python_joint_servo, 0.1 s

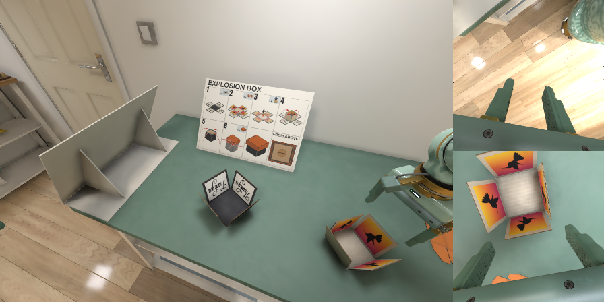R joints 81 85 -74 125 120 -106 -30, 379 -387 932, 1 0 -100, 97 24 1, 98. L joints 71 102 -60 126 129 -106 -8, 324 456 976, 0 0 -100, -92 -40 1, 40. Torso joints 283. Base. Camera 172 -1 1326, 75 -1 -66, -1 -100 0
right.servo_j([1.405, 1.476, -1.296, 2.177, 2.092, -1.852, -0.531])
right.gripper.move(0.098)
left.servo_j([1.232, 1.782, -1.056, 2.193, 2.255, -1.851, -0.134])
left.gripper.move(0.040)
torso.move(0.283)
base.move(0.000, 0.000, 0.000)

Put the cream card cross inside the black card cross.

right.servo_j([1.403, 1.485, -1.295, 2.174, 2.093, -1.855, -0.539])
left.servo_j([1.230, 1.799, -1.061, 2.188, 2.249, -1.840, -0.143])
base.move(0.000, 0.000, 0.001)
